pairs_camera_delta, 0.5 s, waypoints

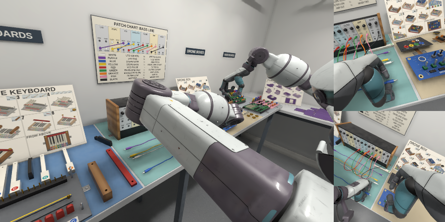R 373 -85 875, -5 99 10, -69 -11 72, 8, tips 24 38 133, 26 78 135, 9 54 92. L 275 153 902, 19 81 56, 73 27 -63, 8, tips 24 -38 133, 26 -78 135, 9 -55 93. Base. Camera 450, 7 -93 -36

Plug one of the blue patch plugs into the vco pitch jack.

R: position x=-1 y=+0 z=+0 grip=-1 thumb thumb_x=+0 thumb_y=+0 thumb_z=+0 index index_x=+0 index_y=+0 index_z=+0 middle middle_x=+0 middle_y=+0 middle_z=+0 | L: position x=+0 y=+2 z=+0 rotation rx=-0.2 ry=+0.2 rz=-0.5 grip=-8 thumb thumb_x=+0 thumb_y=-5 thumb_z=+0 index index_x=+1 index_y=+7 index_z=+0 middle middle_x=+0 middle_y=+0 middle_z=-1 | base forward=+0 left=+0 turn_left=+0.0
